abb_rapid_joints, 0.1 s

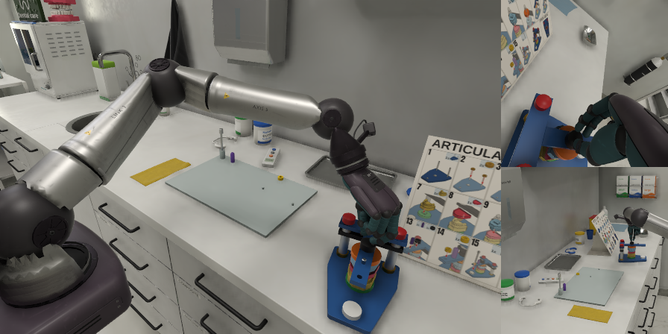R joints -11 67 -80 84 44 53 37, 497 -377 154, -1 2 -100, -14 -99 -1, 8, tips 15 35 125, 24 59 125, 6 58 126, -10 40 66, -21 39 59. Torso joints 680. Base. Camera -4 -484 549, 68 56 -48, 63 -77 -1
MoveAbsJ [-10.7,66.6,-80.0,83.9,44.4,52.7,36.9], vmax, fine, tool0;
g_MoveTo 8.2;
Set_thumb [15.1,35.2,124.5];
Set_index [24.1,58.8,125.4];
Set_middle [6.4,58.2,125.5];
Set_ring [-9.6,40.3,65.7];
Set_little [-21.3,39.0,59.5];
Set_torso [680.2];
Set_base [0.0,0.0,0.0];

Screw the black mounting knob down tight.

MoveAbsJ [-4.6,47.8,-62.4,93.9,49.4,30.5,-6.0], vmax, fine, tool0;
g_MoveTo 7.1;
Set_thumb [15.4,35.9,124.3];
Set_index [24.1,57.8,125.4];
Set_middle [6.3,57.8,125.7];
Set_ring [-9.7,41.1,65.2];
Set_little [-21.0,39.0,59.8];
